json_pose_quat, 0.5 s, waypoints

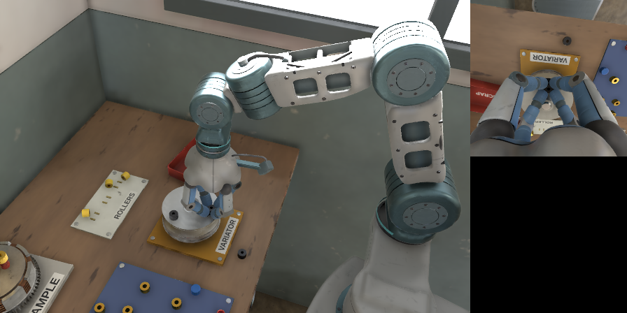R 430 -26 87, 0 1 -100, 43 90 1, 12, tips 0 -15 156, 16 0 156, 0 16 157, -15 0 156. Camera 130 449 764, 34 -64 -69, -86 -52 5
{"arm": {"position": [0.430, -0.026, 0.087], "rotation": [0.001, -0.221, -0.975, -0.003], "gripper": 0.012, "thumb": [0.000, -0.015, 0.156], "index": [0.016, 0.000, 0.156], "middle": [0.000, 0.016, 0.157], "ring": [-0.015, 0.000, 0.156]}}

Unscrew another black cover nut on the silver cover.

{"arm": {"position": [0.430, -0.026, 0.089], "rotation": [0.000, 0.336, -0.942, -0.002], "gripper": 0.000, "thumb": [0.000, -0.002, 0.148], "index": [-0.005, 0.000, 0.144], "middle": [0.000, -0.006, 0.143], "ring": [0.005, 0.000, 0.144]}}
